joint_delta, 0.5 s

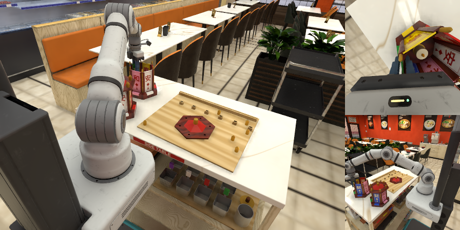R joints -30 57 58 0 64 51, 676 350 1017, 1 0 -100, -37 -93 0, 15. Torso joints 606. Base. Camera -255 -366 1528, 73 36 -58, 48 -88 6

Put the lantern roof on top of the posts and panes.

R500485497500517500500 B500500500
